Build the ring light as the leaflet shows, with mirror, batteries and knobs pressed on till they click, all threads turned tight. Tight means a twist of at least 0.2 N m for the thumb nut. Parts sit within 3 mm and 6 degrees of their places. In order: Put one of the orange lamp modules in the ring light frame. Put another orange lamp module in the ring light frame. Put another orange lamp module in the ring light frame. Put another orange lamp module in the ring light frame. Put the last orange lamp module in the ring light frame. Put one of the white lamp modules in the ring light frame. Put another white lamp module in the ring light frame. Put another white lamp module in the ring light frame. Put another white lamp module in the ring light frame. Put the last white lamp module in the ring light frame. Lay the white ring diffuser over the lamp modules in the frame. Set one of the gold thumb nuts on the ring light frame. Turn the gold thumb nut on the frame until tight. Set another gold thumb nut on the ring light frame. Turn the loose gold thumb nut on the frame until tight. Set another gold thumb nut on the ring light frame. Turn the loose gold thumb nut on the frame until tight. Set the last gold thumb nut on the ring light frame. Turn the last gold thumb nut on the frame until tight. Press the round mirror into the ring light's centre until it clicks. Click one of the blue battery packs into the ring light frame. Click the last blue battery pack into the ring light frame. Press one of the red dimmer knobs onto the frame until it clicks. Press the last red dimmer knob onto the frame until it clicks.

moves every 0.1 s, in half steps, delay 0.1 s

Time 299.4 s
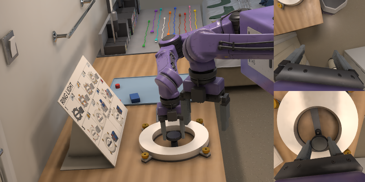C525 R505709594500600500600500499053e514655678 L523652508500600500587500451094e605601490

R500500515
R500500515502498499500
R500500515
R500500515
R500500515
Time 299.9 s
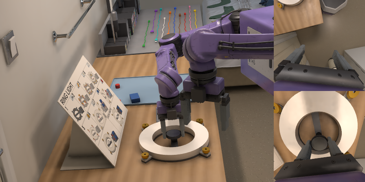C525 R505710597500600500600500500053e514655681 L523652508500600500587500451094e605601490

R500502515e504510513
R500504515e505510515
R500504515
R499504511
R502504506
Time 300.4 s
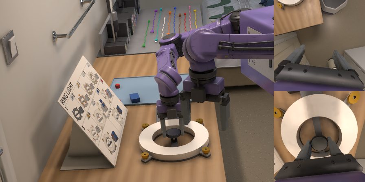C525 R505710600500600500600500500053e515656683 L523652508500600500587500451094e605601490

R501508502
R501508502
R500510500
R500512500
R500514500
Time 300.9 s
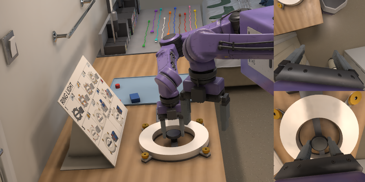C525 R505712601500600500600500500053e515656684 L523652508500600500587500451094e605601490

R500514500
R500514500
R500516500
R501520502
R501524502
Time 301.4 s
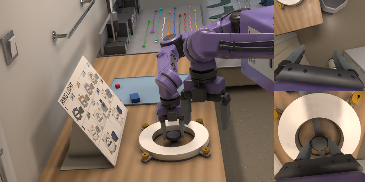C525 R505713601499600500600501500053e516657684 L524651508500600500587500451094e605601490

R501528502
R501530502
R501532502
R500532500
R501534502
R496502499500500500500
R498502501
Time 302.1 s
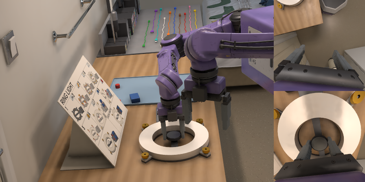C525 R505713601499600500600501500053e516657684 L524651508500600500587500451094e605601490

hold
hold
L500500500
hold
hold
R500502500
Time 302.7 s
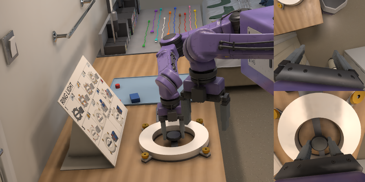C525 R505713601499600500600501500053e515656684 L523652508500600500587500451094e605601490

R500500500
R502498499
hold
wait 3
R500498500499500498511
hold
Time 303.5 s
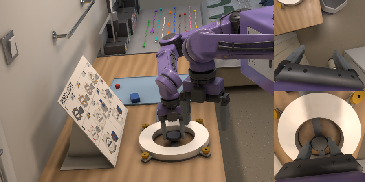C525 R505713601499600500600501500053e515656684 L523652508500600500587500451094e605601490

hold
hold
R501496502
R501478502
R497460511500498500500e497480509
R484458541501496502500e503482537
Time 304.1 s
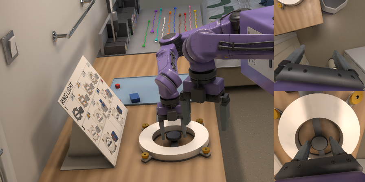C525 R505711601500600500600500500064e515654685 L523652508500600500587500451094e605601490

R472472576500496500500e514486569
R462486605500494500500e525492591
R458494617500494500489e534494598
R457498621502494499500e539494595
R457500621502494499500e543492589
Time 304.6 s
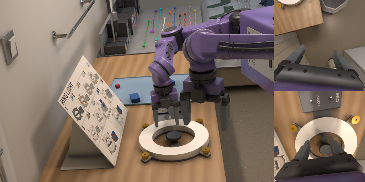C525 R499706616500600499600500503056e518652699 L523652508500600500587500451094e605601490

R457500621502494499500e548494585
R455500622500494500500
R456502624500494500500
R458500623500494500500
R457500621502494499500e551486559
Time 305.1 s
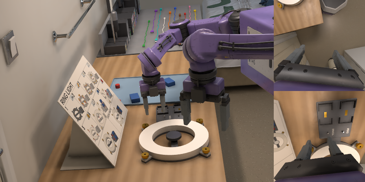C525 R490706642500600499600500508053e529650717 L523652508500600500587500451094e605601490

R457500621502494499500e548488550
R455500622502494499500e546488544
R455500622500494500500e545486540
R457500621501494502500
R456500619501494502500
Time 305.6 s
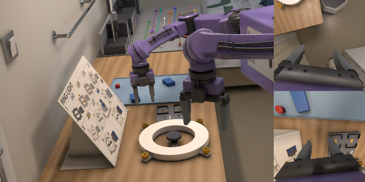C525 R480706668500600500599500513053e539647728 L523652508500600500587500451094e605601490

R458500617501494502500
R462500609500494500500
R468506590
R477510566502496499500
R486514536
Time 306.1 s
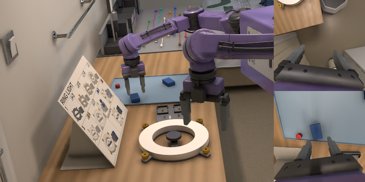C525 R471707692500600499599500517053e545644733 L523652508500600500587500451094e605601490

R494512514
R499510503501500502500
R500506500
R500504500
hold
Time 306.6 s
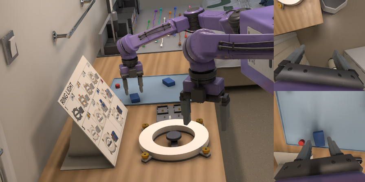C525 R470709697500600500598500518053e545645733 L523652508500600500587500451094e605601490

hold
hold
R500512500
R499524498
R499534498
R499534498
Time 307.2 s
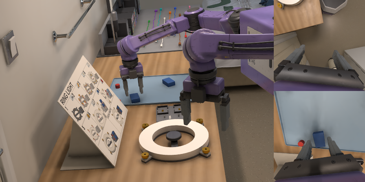C525 R470711697500600500598500518053e545645733 L523652508500600500587500451094e605601490

R502524499
hold
hold
R500500500500500500475
hold
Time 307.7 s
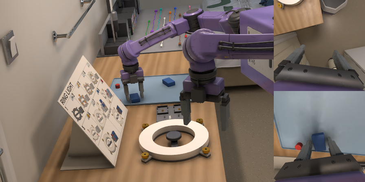C525 R470715696500600500598500518053e545646732 L523652508500600500587500451094e605601490

hold
hold
R500496500
R500478500e503502501
R504456494500502500500
R522442472500506500500
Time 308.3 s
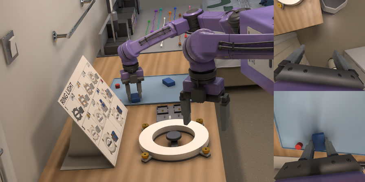C525 R470715696500600500598500518037e545646732 L523652508500600500587500451094e605601490

R543440444500510500500
R562456417500512500500
R574476403499514498500
R579492395499514498500
R581500394499514498500
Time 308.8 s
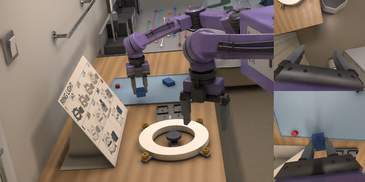C525 R478704685499600500599501511037e547643734 L523652508500600500587500451094e605601490

R579502395499514498500e484512488
R577506400499514498500e478516484
R562514419499512498500e481520485
R544522442500508500500
R526524469
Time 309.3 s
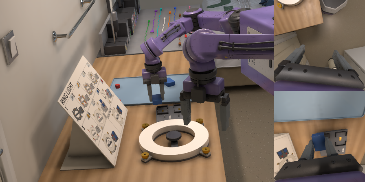C525 R495705663500600500600500501037e544645732 L523652508500600500587500451094e605601490

R512520486
R503514497
R500508500
hold
hold
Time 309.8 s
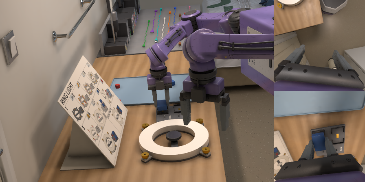C525 R498709659500600500600500499037e542647731 L523652508500600500587500451094e605601490

hold
R500502500
R501504502
R503508501
R501510502
R501512502
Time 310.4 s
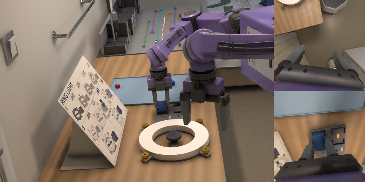C525 R498711660500600500600500499037e542647731 L523652508500600500587500451094e605601490

R500512500
R501512502
R501516502
R501520502
R501524502
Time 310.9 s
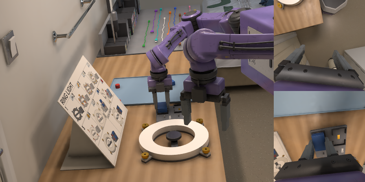C525 R498712659499600500600501499037e542648731 L524652508500600500587500451094e605601490

R501528502
R501530502
R501532502
R501530502
R501530502
